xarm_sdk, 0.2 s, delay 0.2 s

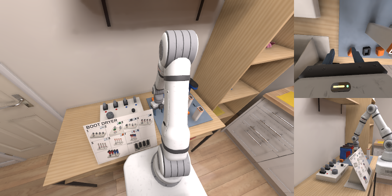R 411 -95 128, -17 -2 -99, 15 -99 0, 55. Base. Head -17 47. Camera 0 127 792, 65 -20 -73, -29 -96 0
arm.set_servo_cartesian([410.6, -94.9, 128.2, -179.8, 9.6, 8.9])
arm.set_gripper_position(425)
base.move(0.0, 0.0, 0.0)
head.move(-17.0, 47.1)

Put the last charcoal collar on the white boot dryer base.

arm.set_servo_cartesian([362.7, -182.4, 98.4, -180.0, 9.7, 12.3])
base.move(0.2, 0.0, 0.0)
